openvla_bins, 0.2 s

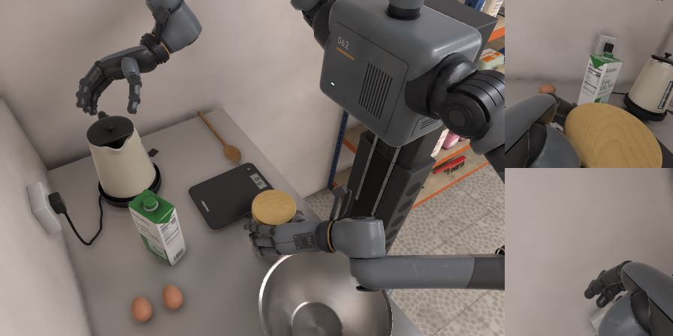R -274 -121 687, -11 96 -25, -99 -9 10, 78, tips 17 -1 123, 28 94 125, 6 94 124, -17 94 121. L 50 127 833, -31 -9 94, 91 -30 27, 96, tips 17 17 121, 29 -109 122, 6 -97 125, -17 -94 121. Camera 830, -1 -68 -73

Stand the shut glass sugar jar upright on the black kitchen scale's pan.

128 128 128 128 128 128 208 128 128 128 128 128 128 128 128 128 128 128 128 128 128 128 128 128 128 212 129 102 130 127 144 131 128 131 128 128 125 128
